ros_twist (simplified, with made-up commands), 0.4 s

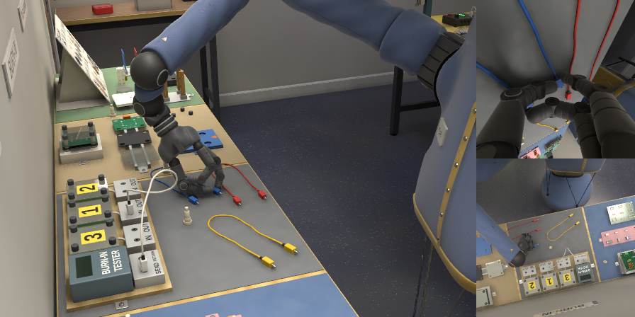R 644 -277 19, -54 22 -81, -84 -24 49, 0, tips 0 -8 170, 15 18 179, -15 -25 119. Base. Camera 579 1049 720, -1 -91 -42, -100 2 -4

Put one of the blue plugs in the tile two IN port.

twist: {linear: {x: 0.001, y: -0.001, z: 0.045}, angular: {x: 0.00, y: 0.00, z: 0.00}}
gripper: {position: 0.001}
thumb: {thumb_x: 0.000, thumb_y: 0.000, thumb_z: 0.000}
index: {index_x: 0.000, index_y: 0.000, index_z: 0.000}
middle: {middle_x: 0.000, middle_y: 0.000, middle_z: 0.000}
cmd_vel: {linear: {x: 0.000, y: 0.000}, angular: {z: 0.000}}
